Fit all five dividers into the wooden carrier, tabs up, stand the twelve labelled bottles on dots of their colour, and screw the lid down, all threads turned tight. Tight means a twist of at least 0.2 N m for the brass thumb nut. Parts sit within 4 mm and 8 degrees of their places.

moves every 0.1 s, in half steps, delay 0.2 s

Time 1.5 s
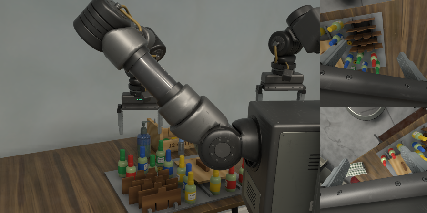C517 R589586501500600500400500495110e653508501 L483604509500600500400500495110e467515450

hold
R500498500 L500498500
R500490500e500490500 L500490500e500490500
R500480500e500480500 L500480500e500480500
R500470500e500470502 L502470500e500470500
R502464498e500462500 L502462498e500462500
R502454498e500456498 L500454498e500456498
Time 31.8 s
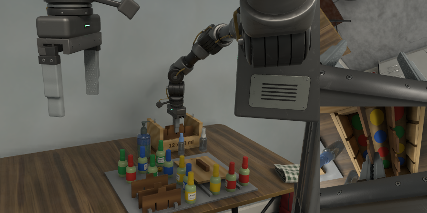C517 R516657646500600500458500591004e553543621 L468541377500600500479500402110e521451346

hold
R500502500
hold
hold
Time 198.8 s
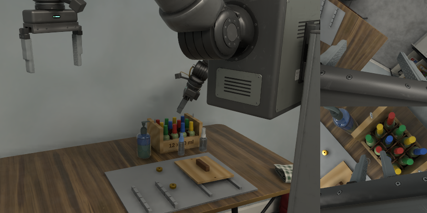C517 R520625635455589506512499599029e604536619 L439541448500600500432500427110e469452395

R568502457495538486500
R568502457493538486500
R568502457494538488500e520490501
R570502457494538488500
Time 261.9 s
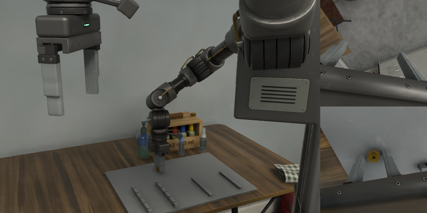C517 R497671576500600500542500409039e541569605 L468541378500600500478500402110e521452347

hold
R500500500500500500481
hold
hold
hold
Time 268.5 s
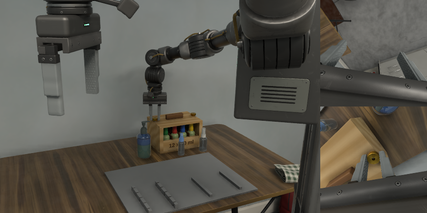C517 R491639641500600500400500508025e541549615 L468540378500600500478500402110e521452347

hold
R500500500500500500500
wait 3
R498500498498488500510
R498502496498472500509
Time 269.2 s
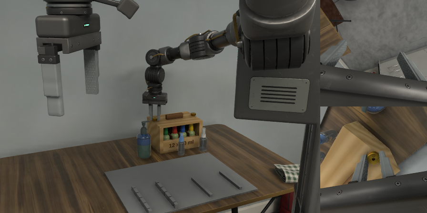C517 R491639641500600501402500521025e541550615 L468541378500600500478500402110e521452347

R498502496500438500500
R498502496500406500500
R500500500500392500500
R502500500500388500500
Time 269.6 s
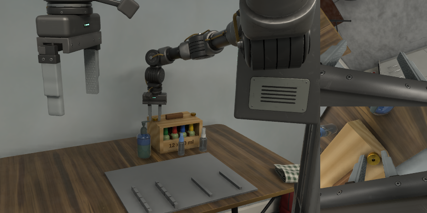C517 R491640641500600500400500499034e541549615 L468540378500600500478500402110e521452347

R502498500500386500500
R502498502500386500500
R500500500500388500500
R500500498500388500500e494480504
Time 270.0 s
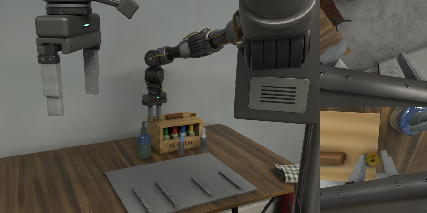C517 R491640641500600500423500436034e541547616 L468541378500600500478500402110e521452347

R498500500500388500500
R500498500500388500500
R500500498500386500500
R500500500500388500500
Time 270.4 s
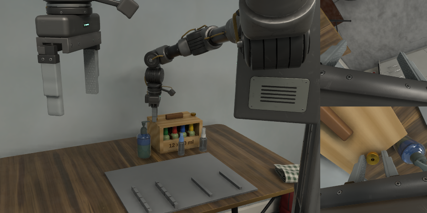C517 R491640641500600500503500400034e540543616 L468540378500600500478500402110e521452347

R502500502500388500500
R500498500500388502500
R500498500500388500500
R500500500500388500500e490480500
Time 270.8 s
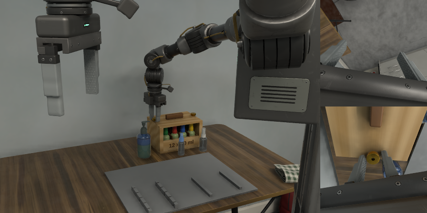C517 R491640641500600500574500433034e539541617 L468541378500600500478500402110e521452347

R500500500500388500500
R500500498500388500500
R500498500500388502500
R500500500500388502500
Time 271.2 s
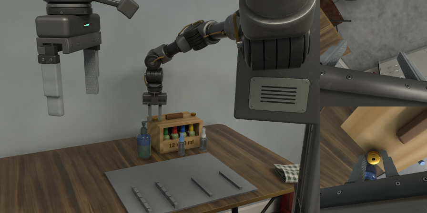C517 R491640641500600500600500507034e537537617 L468541378500600500478500402110e521452347

R502500502500386500500
R500500498500386500500
R500498500500386500500e496498500
R500498500500388500500
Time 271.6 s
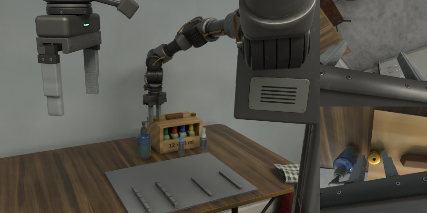C517 R491640641500600500564500577034e536534617 L468540378500600500478500402110e521452347

R500500502500388500500e504506500
R500500500500388502500
R502500500500388502500e504502504
R502498500500386500500
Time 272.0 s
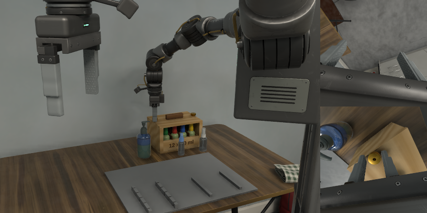C517 R491639641500600500489500599034e536533617 L468541378500600500478500402110e521452347

R500500500500388500500e496498498
R498500500500394500500
R500500500500432500500
R500498498500474500500
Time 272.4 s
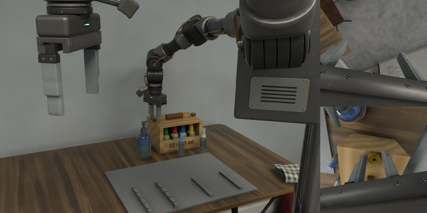C517 R491639641500600500421500561034e536533617 L468541378500600500478500402110e521452347

hold
hold
hold
R500500500500512500487
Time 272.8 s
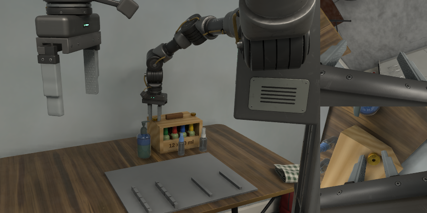C517 R491639641500600500406500534034e535532617 L468541378500600500478500402110e521452347

R500500500500528500500
R500500500500564500500
R500500500500596500500
R502500500500614500500
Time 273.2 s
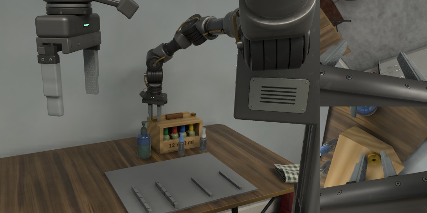C517 R491639641500600500410500543026e535532617 L468541378500600500478500402110e521452347

R502500500500616500494
R502500500500616500500
R502500498500616500500
R502500498500616500500
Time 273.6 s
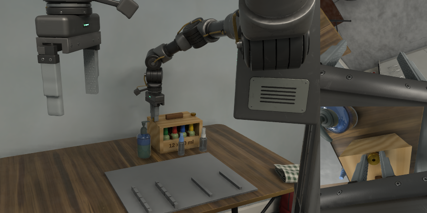C517 R491639641500600500462500593025e537536617 L468541378500600500478500402110e521452347

R502500496500616500500
R502500496500616500500
R502500496498616500500
R502500496498618500500
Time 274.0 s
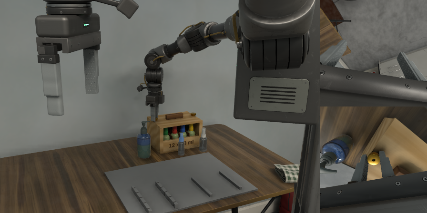C517 R491639641499600500543500590025e539539617 L468540378500600500478500402110e521452347

R502500494498616500500
R500500494498616500500
R500500494498616500500
R500500494498616500500
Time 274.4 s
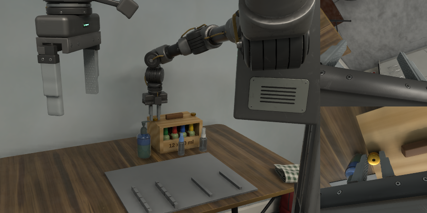C517 R491639642499600500596500528025e540543617 L468541378500600500478500402110e521452347

R498500494498616500500
R498500494498616500500
R498500494498616500500
R496500494498616500500
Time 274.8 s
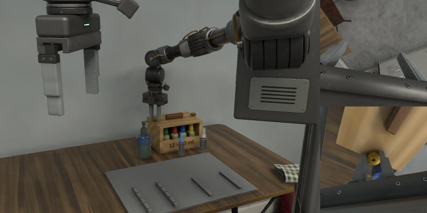C517 R491639642500600500586500448025e541546616 L468540378500600500478500402110e521452347

R496500496500616500500
R496500496500616500500
R496500496500618502500e500510498
R496502498500616502500
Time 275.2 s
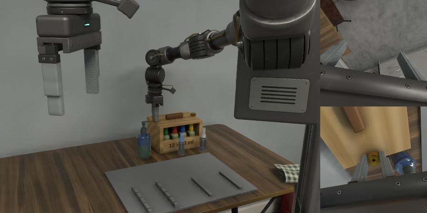C517 R491639641500600500520500402025e541549615 L468540378500600500478500402110e521452347

R496502498500616502500
R496502498500616500500
R496502500500618500500
R496502500500616502500
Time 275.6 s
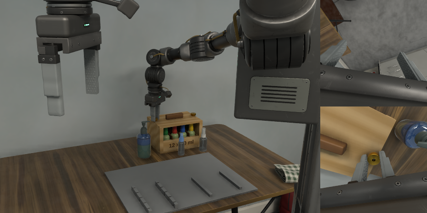C517 R491639641500600500441500419025e541551614 L468541378500600500478500402110e521452347

R496502500500608502500
R496502500500572500500
hold
hold
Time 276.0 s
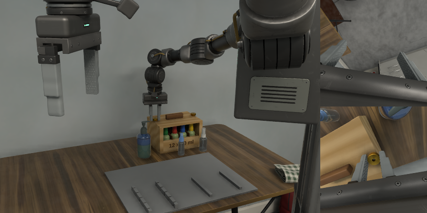C517 R491639641500600500401500488025e541554613 L468541378500600500478500402110e521452347

hold
R498500500500488500510
R498500500500470502509
R498500502500438502500
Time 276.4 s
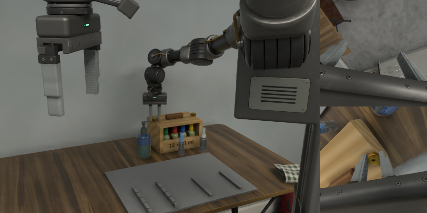C517 R491639641500600500400500501025e541554613 L468541378500600500478500402110e521452347

R498502500500406500500
R500500500500390500500
R500498500500388500500
R502498500500388500500e500484506
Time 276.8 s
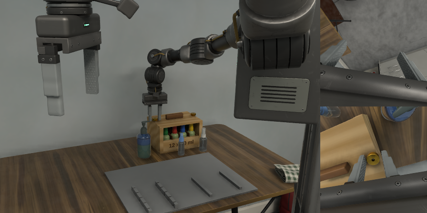C517 R491640641500600500408499461034e541553613 L468541378500600500478500402110e521452347

R500500500500388500500
R500500500500388500500
R500500500500388500500
R500500500500386502500
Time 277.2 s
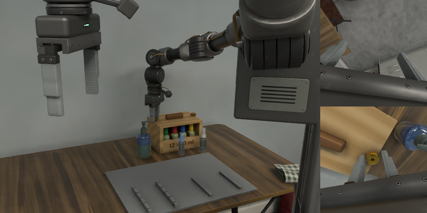C517 R491640641500600500465500406034e541551614 L468541378500600500478500402110e521452347

R500500500500388502500
R502500500500388500500
R502498500500388500500
R500498500500388500500
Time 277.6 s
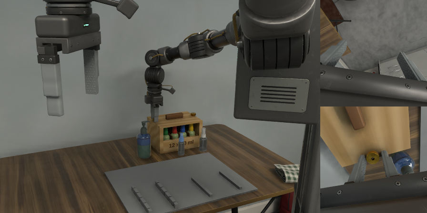C517 R491640641499600499543500410034e541548615 L468541378500600500478500402110e521452347

R500500500500388500500e496480504
R498500500500386502500
R500500500500386502500
R500500500500388500500
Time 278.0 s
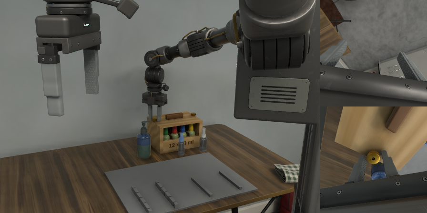C517 R491640641500600499595500468034e540545616 L468541378500600500478500402110e521452347

R502500500500388500500
R498498500500388502500
R500500500500388500500
R500500500500388500500
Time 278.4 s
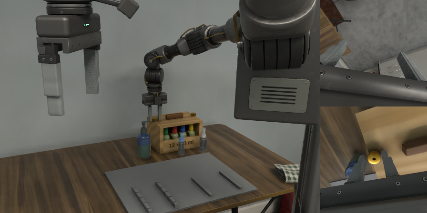C517 R491640641500600499589500546034e539542616 L468540378500600500478500402110e521452347

R500500500500388500500
R500500500500388502500
R500498500500388502500
R502500500500388500500
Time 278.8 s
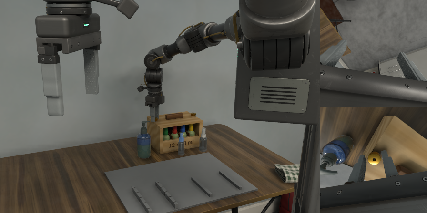C517 R491640641500600500528500596034e538539617 L468541378500600500478500402110e521452347

R500500500500388500500
R500500498500386500500
R500498500500386500500
R500498500500386502500e490476500
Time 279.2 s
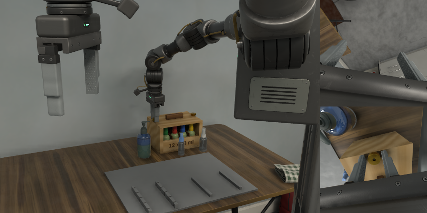C517 R491640641500600500451500587034e537536617 L468541378500600500478500402110e521452347

R500500500500394502500
R502500500500432500500
hold
hold
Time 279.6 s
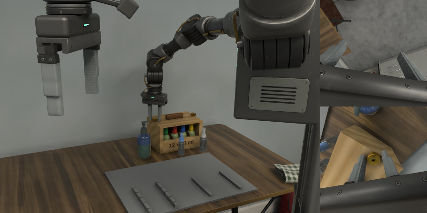C517 R491640641499600500403499525034e535532617 L468541378500600500478500402110e521452347

hold
R500500500500512500487
R500500500500530500500
R500500500500564500500
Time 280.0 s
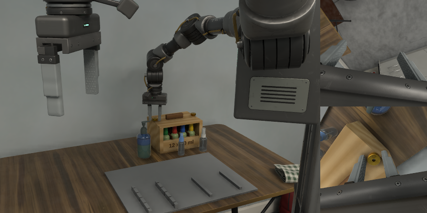C517 R491640641500600500401500514034e535531616 L468541378500600500478500402110e521452347

R500500500500596500500
R500500500500612500500
R500500500500616500495
R502500500500616500500
